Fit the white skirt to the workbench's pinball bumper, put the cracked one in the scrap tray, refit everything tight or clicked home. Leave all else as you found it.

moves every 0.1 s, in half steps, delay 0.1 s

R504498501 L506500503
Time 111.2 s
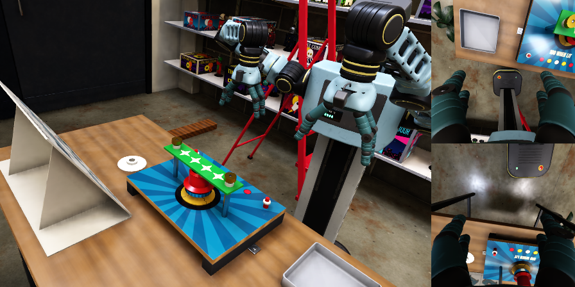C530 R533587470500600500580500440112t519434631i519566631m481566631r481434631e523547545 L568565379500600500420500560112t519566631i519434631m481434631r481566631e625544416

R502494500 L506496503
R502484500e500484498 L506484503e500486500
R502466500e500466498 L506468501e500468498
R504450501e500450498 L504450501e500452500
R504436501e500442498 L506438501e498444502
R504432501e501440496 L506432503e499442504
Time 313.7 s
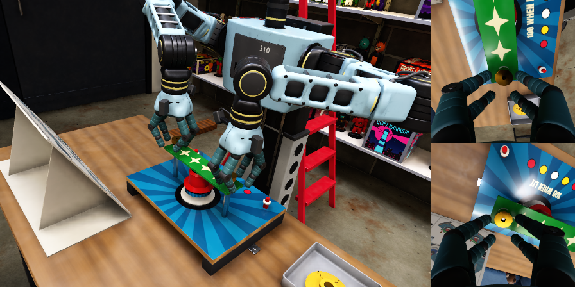C530 R485591411500600500594500465036t519474631i519526631m481522630r481479630e467519484 L522591377500600500579500562036t519526631i519474631m481478630r481521630e598540377

R523500507500356500500m500502501 L509498525500356500500e508496501
R523500511500354500500 L505498525500354500500e504494501
R520500517500352500500 L500500526500354500500m500499500e498496500
R517498521500352500500 L495498525500352500500e492492499
R513500522500354500500 L491498523500352500500e488494498
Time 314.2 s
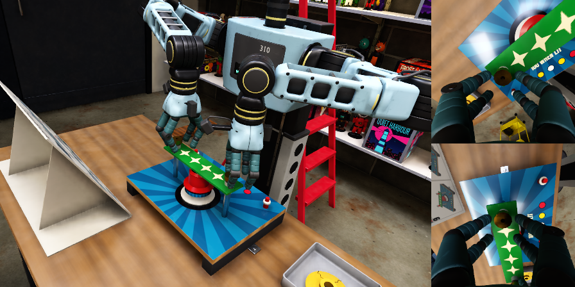C530 R490590412500600500577500564035t519475631i519526631m481525631r481475631e465523483 L524591381500600500485500599035t519525631i519474631m481475631r481525631e600539377

R507498525500354500500 L485498520500352500500e482492498
R502500527500354500500 L481500518500354500500e478494497
R498498526500354500500 L480498513500354500500e478494497
R493500525500354500500 L479498509500354500500e474490498
R489500523500354498500 L477498505500352500500
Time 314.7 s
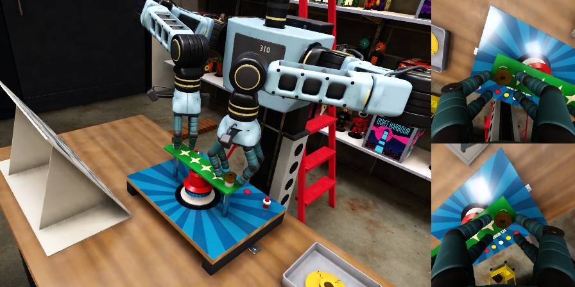C530 R492590417500600500479500598035t519475631i519526631m481525631r481475631e461526486 L521591385500600500405500532035t519525631i519474631m481475631r481525631e597537377

R485500520500352500500 L476498499500352500500
R482498516500352500500 L479500493500352500500
R478500511500352500500 L481500489500354500500
R477498507502354500500e491514505 L486500486500354500500
R477500503500354500500e494514501 L490498483498354500500
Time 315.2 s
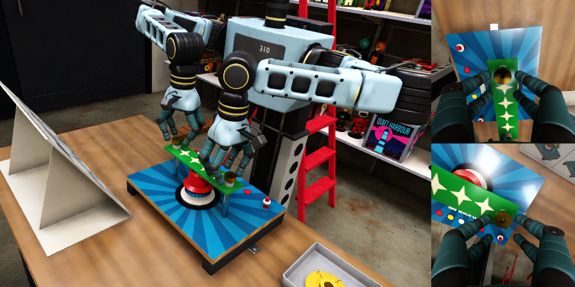C530 R489590420500600500404500526035t519475631i519526631m481525631r481475631e456530489 L516591384500600500428500431035t519525631i519474631m481475631r481525631e592536376

R478498497500354500500e496512501 L495498481498354500500
R481500493500354500500 L499498480498352500500
R481500489500354500500 L505498480500352500500e500490502
R486500484500352500500 L509498481500352500500
R490498483500352500500 L514498484500354500500
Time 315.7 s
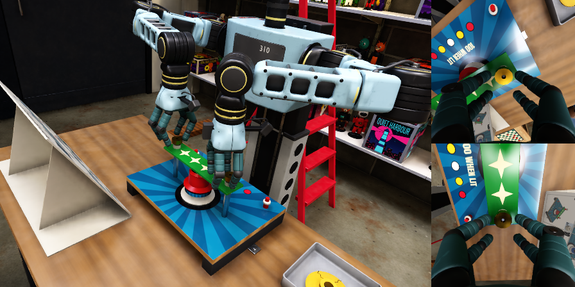C530 R484590419500600500431500427035t519475631i519526631m481525631r481475631e455533490 L515591379500600500528500404035t519525631i519474631m481475631r481525631e591535376

R496498485500378500500t500511500i500488500m500488500r500512500 L514498488500380500500t500488500i500511501m500512500r500489500
R497500492500426500500 L509498493500426500500
R498500498500468500500t500503501i500497500m500497500r500503500 Lt500494500i500511500m500510500r500493500
Rt500504498i500492497m500493497r500506497 L499498504t500498499i500502499m500502500
Rt500511495i500482492m500485493r500514493 Lt500491496i500512495m500508496r500491496
